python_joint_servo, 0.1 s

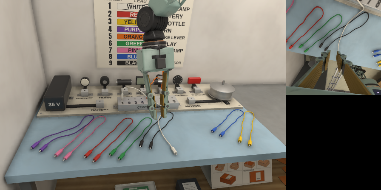R joints -46 52 92 12 54 29, 517 581 976, -33 -9 -94, 15 -99 4, 27. Torso joints 252. Base. Camera -120 771 1414, 86 -17 -49, -16 -99 6
arm.servo_j([-0.796, 0.905, 1.602, 0.215, 0.945, 0.503])
arm.gripper.move(0.027)
torso.move(0.252)
base.move(0.000, 0.000, 0.000)

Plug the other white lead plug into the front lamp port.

arm.servo_j([-0.762, 0.954, 1.580, 0.310, 1.109, 0.397])
